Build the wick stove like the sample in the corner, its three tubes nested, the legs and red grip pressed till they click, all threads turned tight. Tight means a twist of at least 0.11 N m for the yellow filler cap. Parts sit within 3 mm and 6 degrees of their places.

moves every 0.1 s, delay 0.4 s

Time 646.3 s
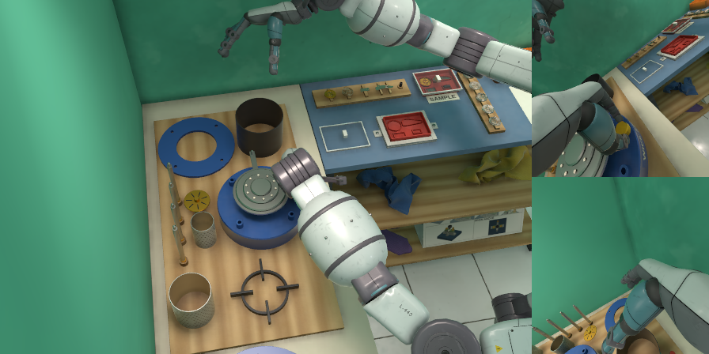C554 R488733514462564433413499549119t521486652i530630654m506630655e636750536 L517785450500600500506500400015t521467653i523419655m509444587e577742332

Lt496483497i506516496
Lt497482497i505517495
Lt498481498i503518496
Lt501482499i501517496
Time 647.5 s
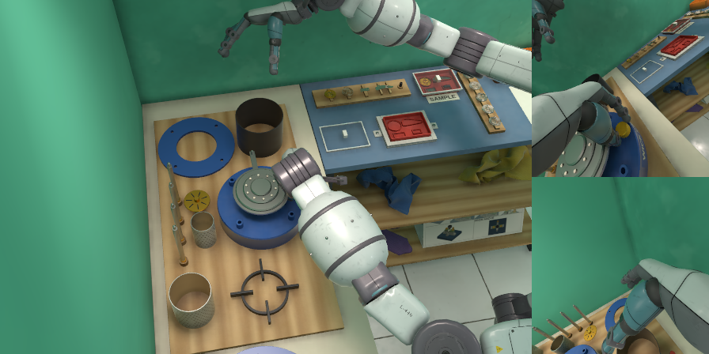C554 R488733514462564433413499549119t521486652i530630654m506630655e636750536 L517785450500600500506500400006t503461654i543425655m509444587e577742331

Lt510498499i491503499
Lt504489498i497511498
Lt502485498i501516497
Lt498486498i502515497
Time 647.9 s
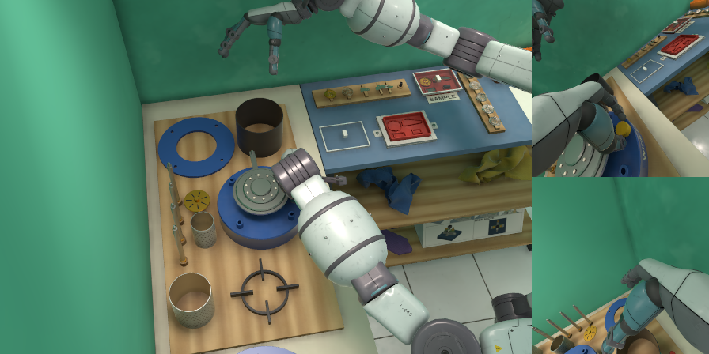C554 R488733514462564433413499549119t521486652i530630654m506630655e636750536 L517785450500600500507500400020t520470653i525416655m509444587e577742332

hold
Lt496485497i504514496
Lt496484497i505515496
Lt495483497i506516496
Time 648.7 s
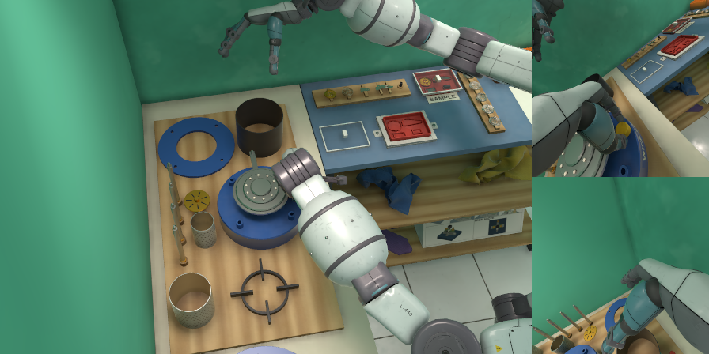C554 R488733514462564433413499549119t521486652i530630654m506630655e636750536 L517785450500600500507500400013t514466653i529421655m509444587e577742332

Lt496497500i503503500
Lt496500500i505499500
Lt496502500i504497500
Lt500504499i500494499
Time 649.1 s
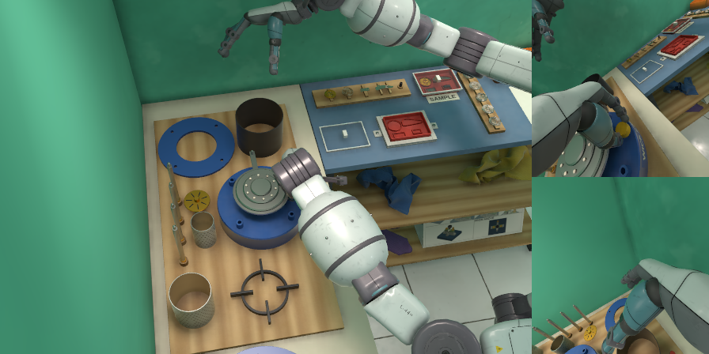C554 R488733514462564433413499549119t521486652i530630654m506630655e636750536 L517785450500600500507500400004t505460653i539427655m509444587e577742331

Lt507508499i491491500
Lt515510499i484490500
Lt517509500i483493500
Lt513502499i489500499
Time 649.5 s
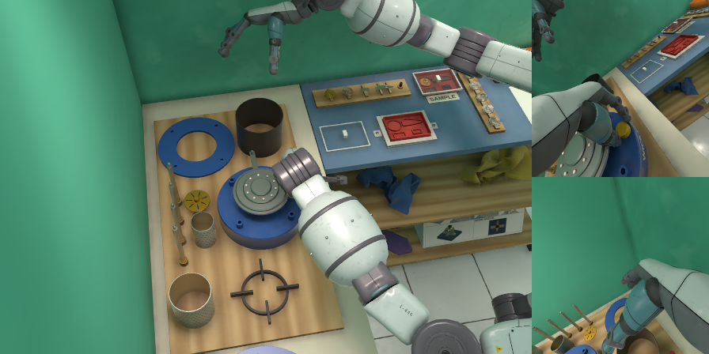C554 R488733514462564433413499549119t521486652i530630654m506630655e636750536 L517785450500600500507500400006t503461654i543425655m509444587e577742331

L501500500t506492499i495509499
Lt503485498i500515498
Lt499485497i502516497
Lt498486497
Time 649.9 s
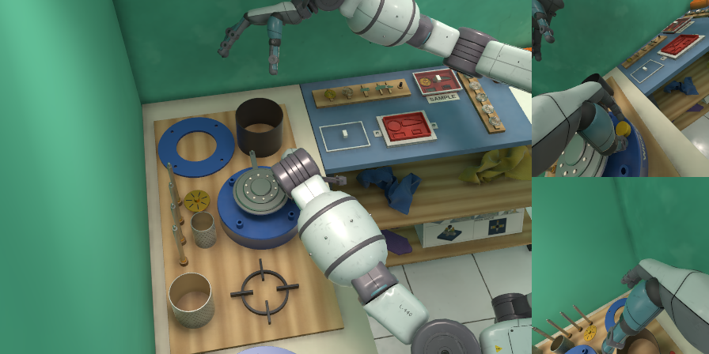C554 R488733514462564433413499549119t521486652i530630654m506630655e636750536 L517785450500600500507500400019t521470653i524416655m509444587e577742332

Lt497486497i504514496
Lt497485497i505515496
Lt496484497i506515496
Lt496482497i505516495
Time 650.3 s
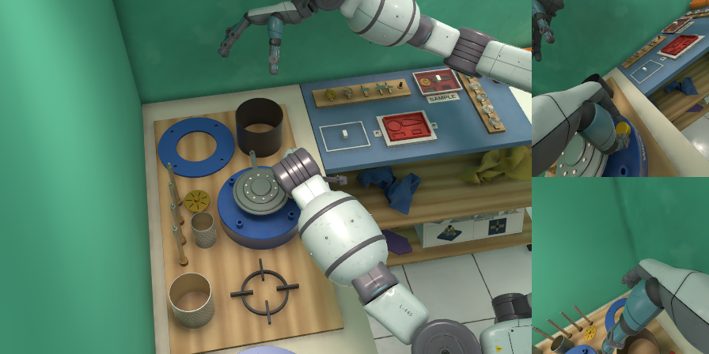C554 R488733514462564433413499549119t521486652i530630654m506630655e636750536 L517785450500600501506501400014t520467653i524420655m509444587e577742331

Lt497482498i504517496
Lt499481498i502517496
Lt502482498i501517496
Lt496496500i504504500
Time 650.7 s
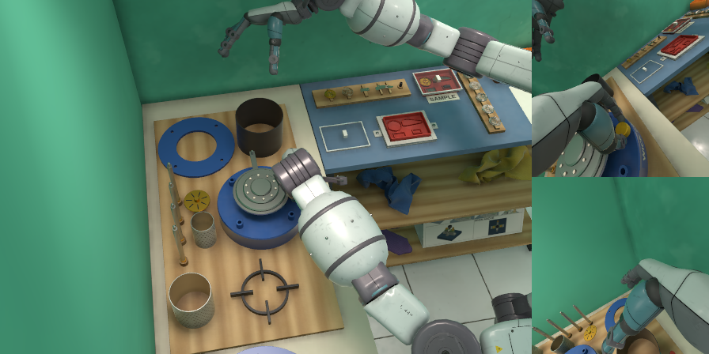C554 R488733514462564433413499549119t521486652i530630654m506630655e636750536 L517785450500600501507501400011t512465653i532422655m509444587e577742331

Lt496499500i504500500
Lt496501500i505498500
Lt498502500i502496500
L499501500t504506500i495492500
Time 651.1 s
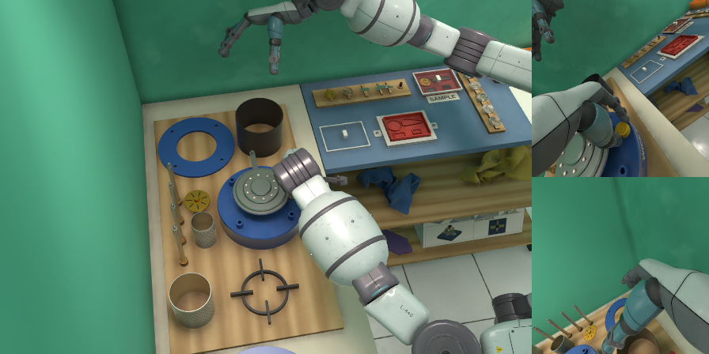C554 R488732514462564433413499549119t521486652i530630654m506630655e636750536 L517785450500600500507500400003t504460653i540428655m509444587e577742331

Lt512509500i486490500
Lt517509499i482491499
Lt515505499i486497499
Lt509497499i493505499
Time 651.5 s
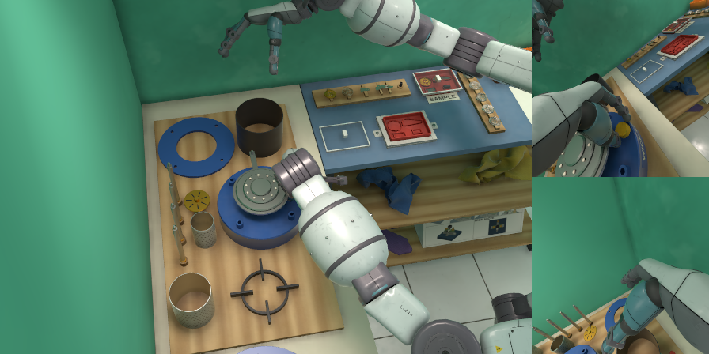C554 R488733514462564433413499549119t521486652i530630654m506630655e636750536 L517785450500600500507500400010t505464654i540421655m509444587e577742331

Lt504488498i499513498
Lt502484497i501516497
Lt498486497i502515497
Li503515496
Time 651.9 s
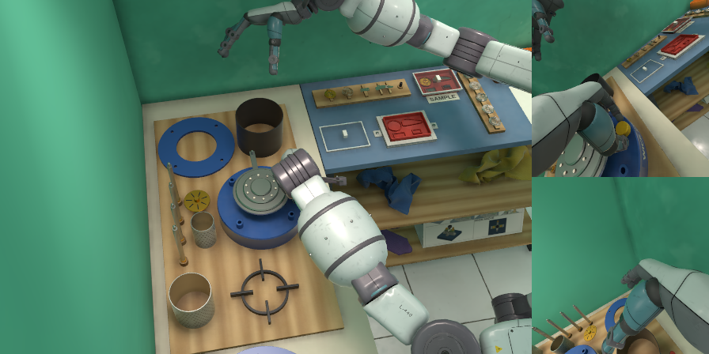C554 R488733514462564433413499549119t521486652i530630654m506630655e636750536 L517785450500600500507500400019t521470653i524417654m509444587e577742331

Lt497485497i505515496
Lt496484497i506516496
Lt496483497i506516496
Lt497482498i505517496
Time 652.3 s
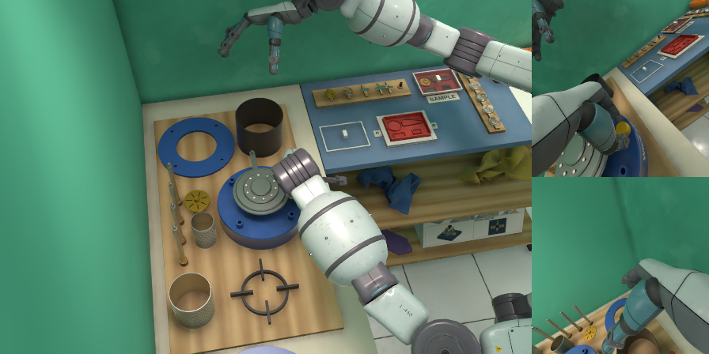C554 R488733514462564433413499549119t521486652i530630654m506630655e636750536 L517785450500600501506501400015t519467653i524419655m509444587e577742332

Lt498481498i503517496
Lt500481498i501517496
Li499517496
Lt496498500i504502500
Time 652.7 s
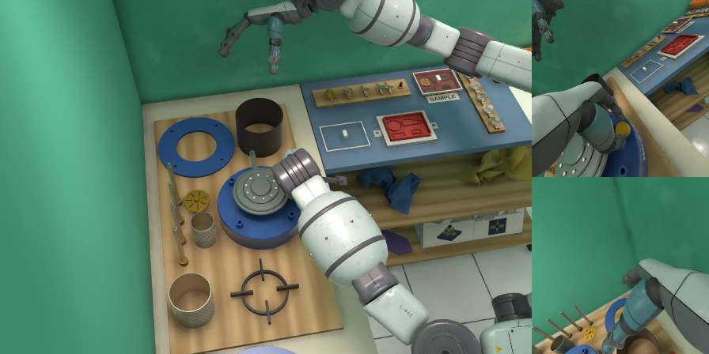C554 R488733514462564433413499549119t521486652i530630654m506630655e636750536 L517785450500600501507500400010t511464653i533422655m509444587e577742331

Lt495501500i505499499
Lt496503500i503497499
Lt501505500i498494500
L499501500t509509499i490491500
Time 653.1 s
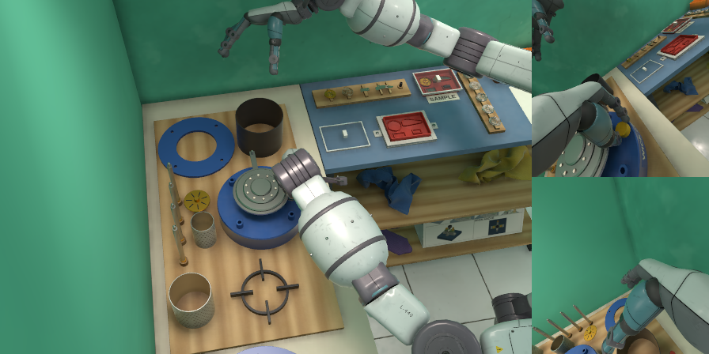C554 R488733514462564433413499549119t521486652i530630654m506630655e636750536 L517785450500600500507500400003t504459653i540428655m509444587e577742331

Lt516510499i484490500
Lt517508500i484493500
Lt511500500i490501500
Lt505491499i496510499
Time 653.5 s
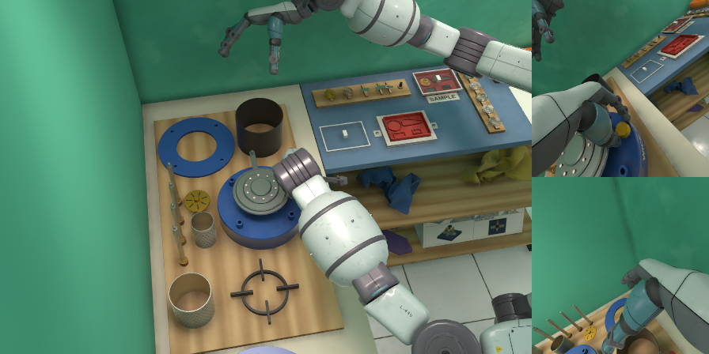C554 R488733514462564433413499549119t521486652i530630654m506630655e636750536 L517785450500600500507500400011t505464654i539421655m509444587e577742331

Lt502484497i500516497
Lt499485497i502516497
Lt498486497i503515496
Lt497486497i504515496
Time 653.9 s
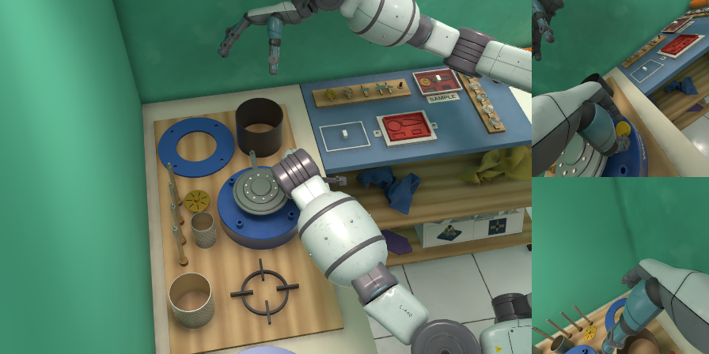C554 R488733514462564433413499549119t521486652i530630654m506630655e636750536 L517785450500600500507500400015t521467653i523418655m509444587e577742332

Lt496485497i505515496
Lt496484497i506516496
Lt497482498i506516496
Lt498481498i505517496
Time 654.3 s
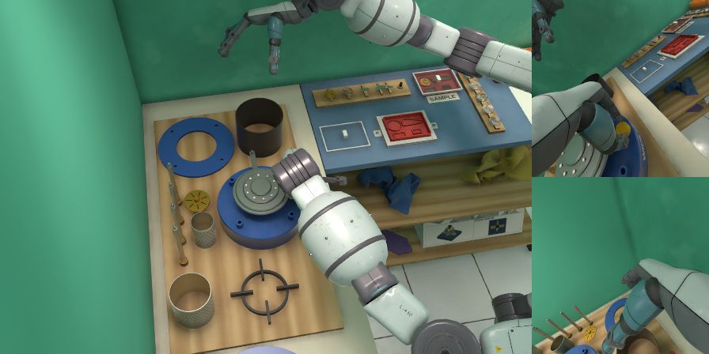C554 R488733514462564433413499549119t521486652i530630654m506630655e636750536 L517785450500600501507501400014t518467653i525420655m509444587e577742332

Lt499481498i502517496
Lt501482498i499517496
Lt496497500i503504500
Lt496500500i504500499
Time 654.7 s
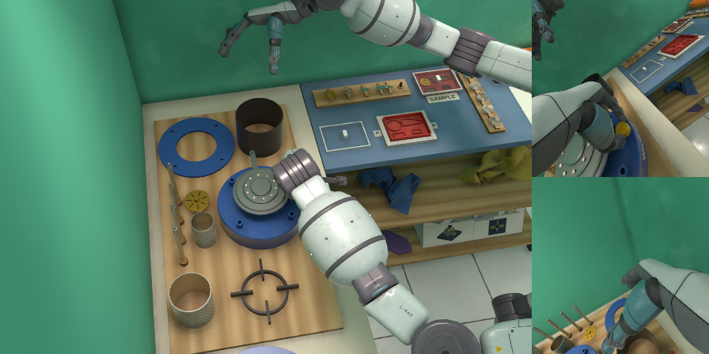C554 R488733514462564433413499549119t521486652i530630654m506630655e636750536 L517785450500600501507500400009t510463654i535423655m509444587e577742331

Lt496502500i505498499
Lt499504499i501496499
Lt506508499i494492500
L499501500t513510499i485490500
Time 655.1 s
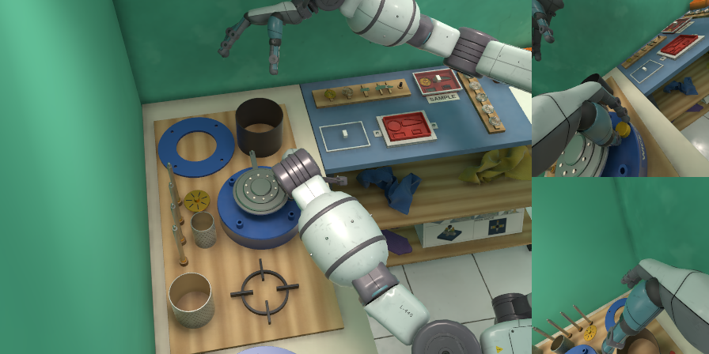C554 R488733514462564433413499549119t521486652i530630654m506630655e636750536 L517785450500600500507500400004t503460654i542427655m509444587e577742331

Lt517509500i482492500
Lt514503500i487498500
Lt508494499i494507499
Lt503486498i499514498
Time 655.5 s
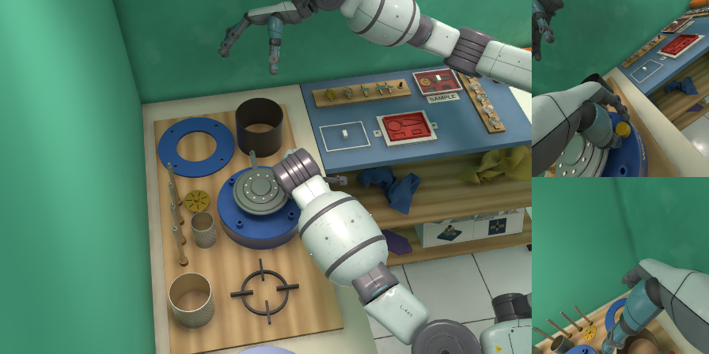C554 R488733514462564433413499549119t521486652i530630654m506630655e636750536 L517786450500600500507500400014t509466653i537419655m509444587e577742331

Lt502484497i501516497
Lt498486497i503515496
Lt497486497
Lt496485497i505515496
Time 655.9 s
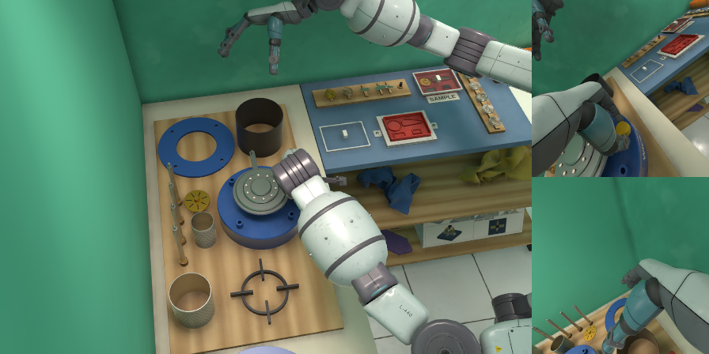C554 R488733514462564433413499549119t521486652i530630654m506630655e636750536 L517786450500600500507500400015t522467653i523419655m509444587e577742332

Lt496484497i506515496
Lt496483497i506516496
Lt497482498i505517496
Lt499481498i503517496
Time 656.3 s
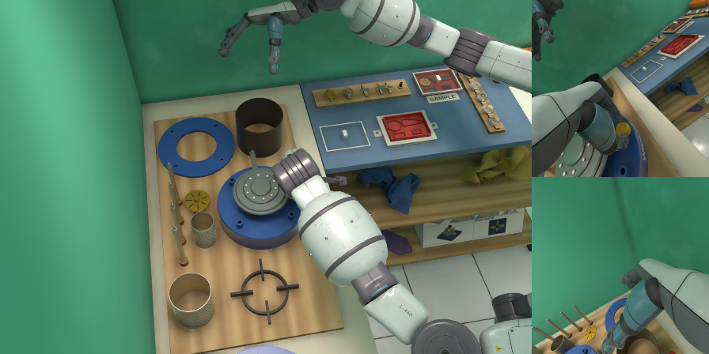C554 R488733514462564433413499549119t521486652i530630654m506630655e636750536 L517786450500600501507501400014t518467653i526420655m509444587e577742332

Lt501481498i501517496
Lt503482498
Lt496498500i503501500
Lt495502500i504498500
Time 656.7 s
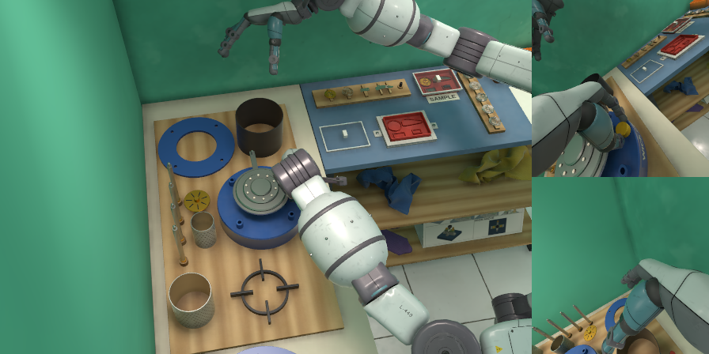C554 R488733514462564433413499549119t521486652i530630654m506630655e636750536 L517785450500600500507500400007t508462653i537424655m509444587e577742331

Lt497503500i503497500
Lt503507500i497493500
L499501500t511509500i489490500
Lt517510500i483491500
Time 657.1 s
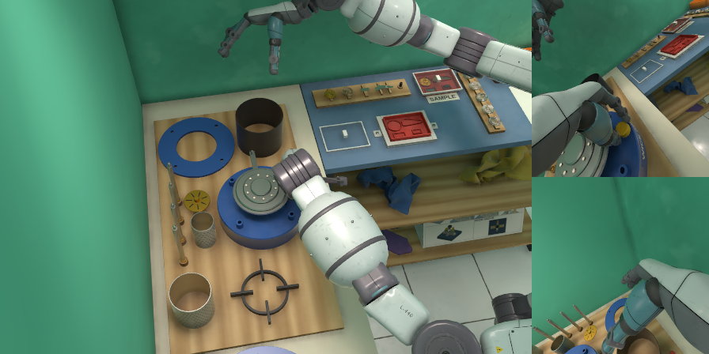C554 R488733514462564433413499549119t521486652i530630654m506630655e636750536 L517785450500600500507500400005t503461654i543426655m509444587e577742331

Lt516506499i485495499
Lt510498499i491503499
Lt504489498i497511498
Lt502484497i501516497
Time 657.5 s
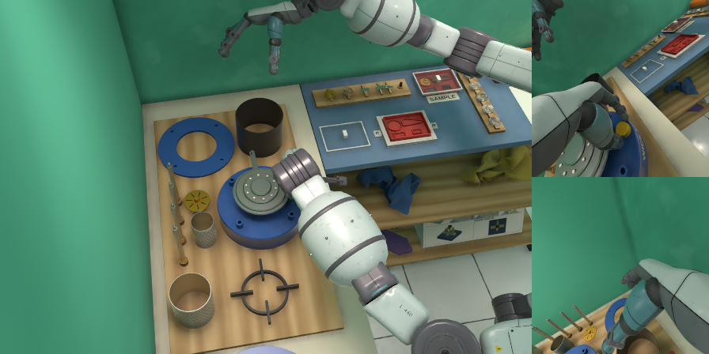C554 R488733514462564433413499549119t521486652i530630654m506630655e636750536 L517786450500600500507500400019t516469654i530416655m509444587e577742332

Lt498486497i502515497
Lt497486497i503515497
Lt496486497i504515496
Lt496484497i505515496
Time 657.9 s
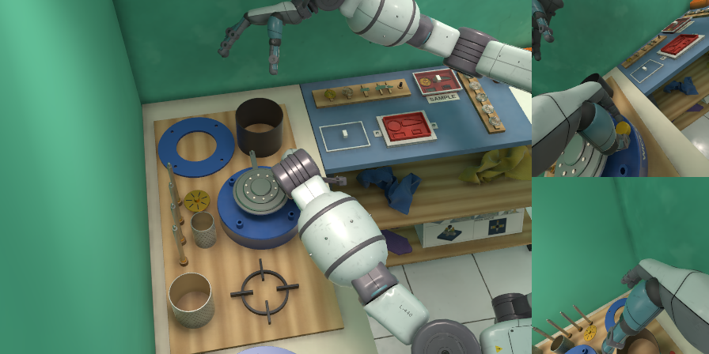C554 R488733514462564433413499549119t521486652i530630654m506630655e636750536 L517786450500600500507500400015t522467653i523419655m509444587e577742332

Lt497483497i506516496
Lt497482498i505516496
Lt498481498i504517496
Lt500481498i502517496
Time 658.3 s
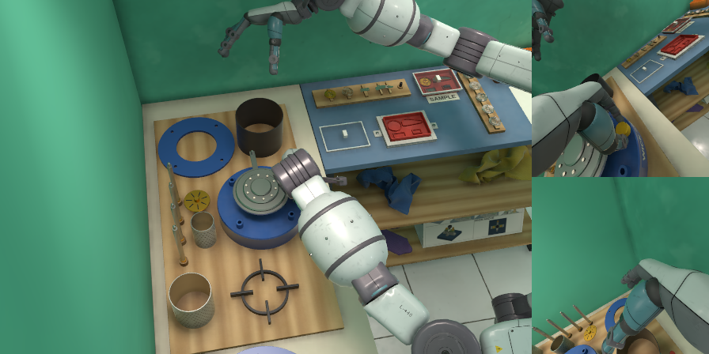C554 R488733514462564433413499549119t521486652i530630654m506630655e636750536 L517786450500600501507501400013t515466653i528421655m509444587e577742332

Lt502482498i500517496
Lt496497500i503503500
Lt495501500i504499500
Lt496502500i504498500
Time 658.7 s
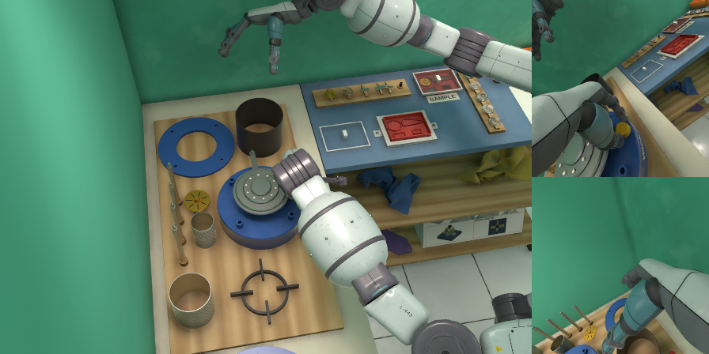C554 R488733514462564433413499549119t521486652i530630654m506630655e636750536 L517786450500600500507500400006t507461653i538425655m509444587e577742331

Lt500504499i500495499
Lt507508499i491491499
L499501500t515510499i484490500
Lt517509500i483492500
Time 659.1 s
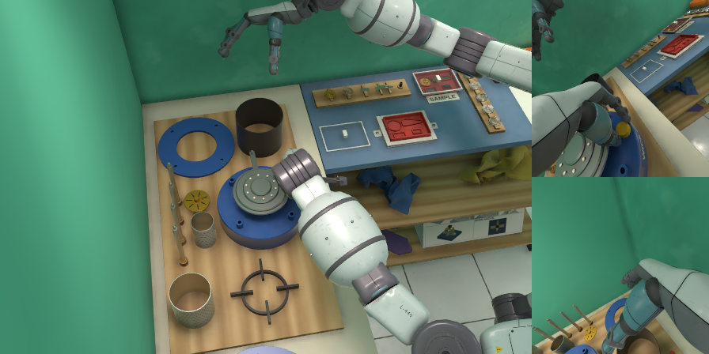C554 R488733514462564433413499549119t521486652i530630654m506630655e636750536 L517786450500600500507500400006t503461654i544426655m509444587e577742331

Lt513502500i489500500
Lt506492499i495508499
Lt503485497i500515497
Lt499485497i502516497
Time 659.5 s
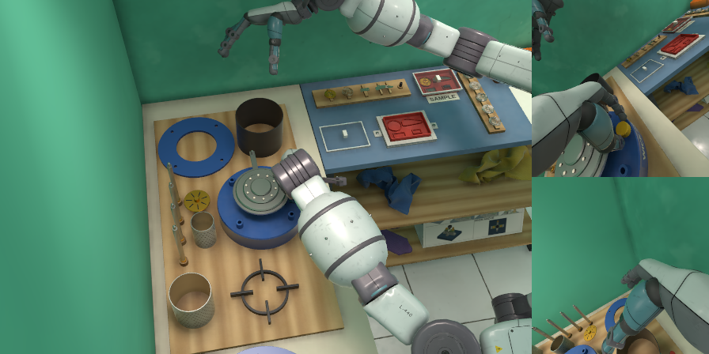C554 R488733514462564433413499549119t521486652i530630654m506630655e636750536 L517786450500600500507500400020t518471653i526415655m509444587e577742332

Lt498486497
Lt497486497i503515496
Lt497485497i505515496
Lt496484497i506516496
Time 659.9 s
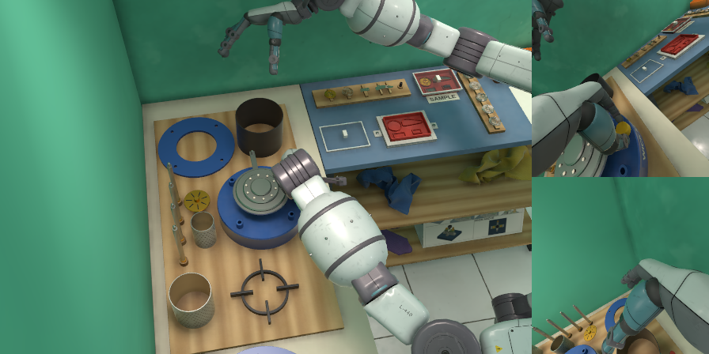C554 R488733514462564433413499549119t521486652i530630654m506630655e636750536 L517786450500600500506500400015t521467653i524419655m509444587e577742332

Lt496482498i506516496
Lt497481498i505517496
Lt498481498i502517496
Lt501481498i500517496
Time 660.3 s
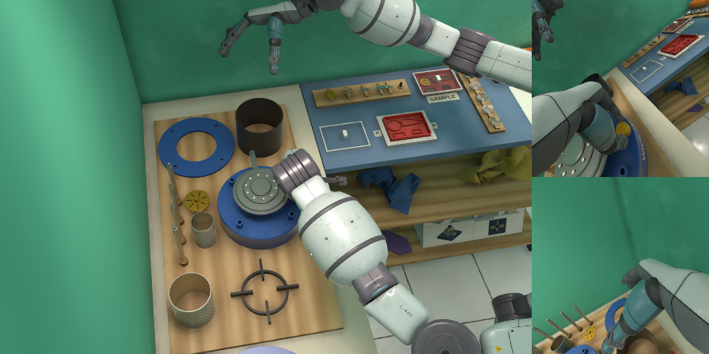C554 R488733514462564433413499549119t521486652i530630654m506630655e636750536 L517786450500600501507501400013t516466653i529420655m509444587e577742332

Lt496496500i503504500
Lt496499500i504501500
Lt496502500i505498500
Lt498503499i502497499
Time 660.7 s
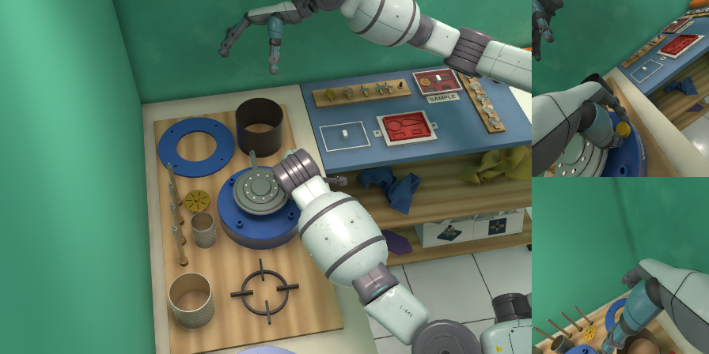C554 R488733514462564433413499549119t521486652i530630654m506630655e636750536 L517786450500600500507500400004t505460653i538426655m509444587e577742331

Lt504507499i495492499
L499501500t512510499i487490499
Lt517510500i482491500
Lt515505500i486497500
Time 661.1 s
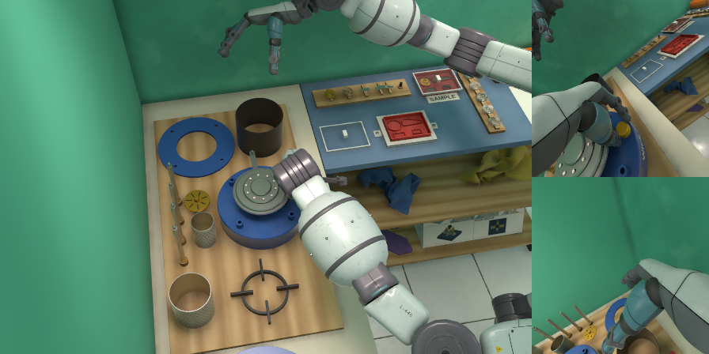C554 R488733514462564433413499549119t521486652i530630654m506630655e636750536 L517786450500600500507500400006t503461654i543425655m509444587e577742331

Lt509496499i493505499
Lt504487498i498513498
Lt502484497i501516497
Lt498486497i502515497
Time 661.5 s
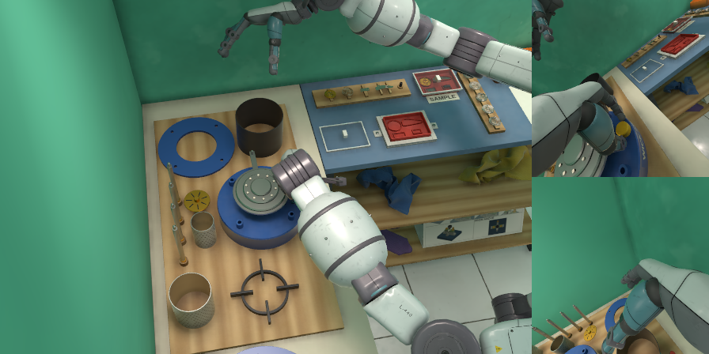C554 R488733514462564433413499549119t521486652i530630654m506630655e636750536 L517786450500600500507500400020t519471653i526415655m509444587e577742332

Lt497486497i503514496
L500501500t496485497i504515496
Lt496484497i506515496
Lt496483497i506516496
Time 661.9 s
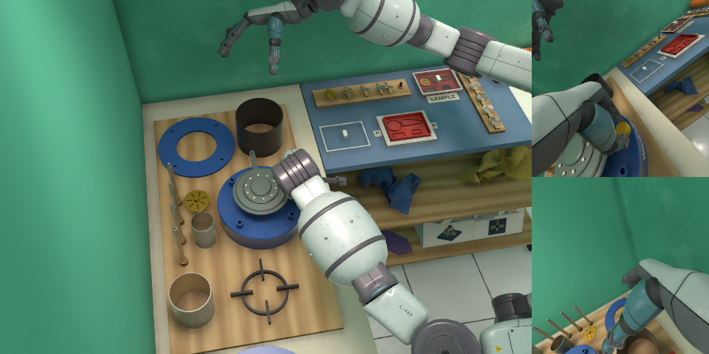C554 R488733514462564433413499549119t521486652i530630654m506630655e636750536 L517786450500600501506500400014t521467653i524420655m509444587e577742332

Lt497482498i506516496
Lt498481498i503517496
Lt500481498i502517496
Lt502482498i499516496
